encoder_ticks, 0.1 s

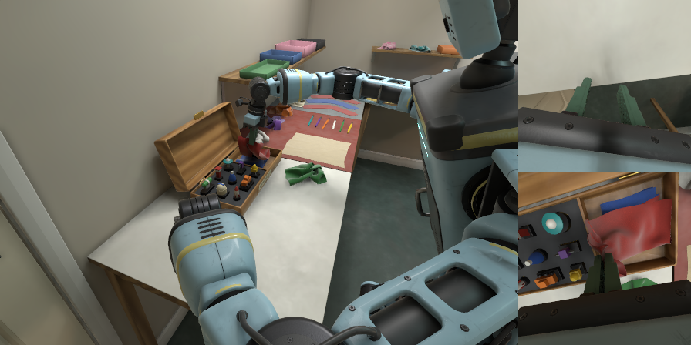R joints 115 32 -95 62 90 -80 32, 660 -271 924, 11 0 -99, -2 -100 -1, 3. L joints 101 51 -89 97 80 -82 -65, 514 296 847, 0 1 -100, -93 36 0, 40. Torso joints 424. Base. Camera 295 573 1374, 31 -78 -55, -92 -38 3
3353,2407,964,2752,3067,1140,2408,3,3202,2632,1034,3151,2962,1115,1312,40,424,0,0,2048

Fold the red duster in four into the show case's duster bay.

3352,2395,966,2750,3065,1139,2412,5,3202,2632,1034,3151,2962,1115,1312,40,424,0,0,2048
